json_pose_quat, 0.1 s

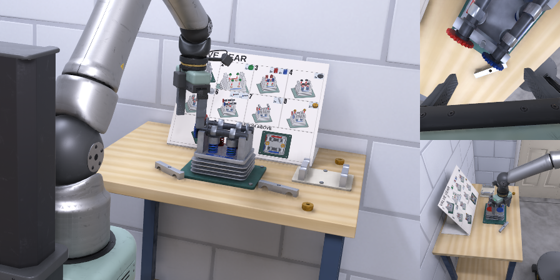R 603 -32 148, 1 0 -100, -75 -66 0, 110. Camera -808 -461 545, 92 24 -29, 28 -96 8
{"arm": {"position": [0.603, -0.032, 0.148], "rotation": [0.001, -0.912, 0.410, -0.003], "gripper": 0.110}}

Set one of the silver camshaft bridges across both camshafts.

{"arm": {"position": [0.583, -0.008, 0.112], "rotation": [0.003, -0.947, 0.320, 0.001]}}
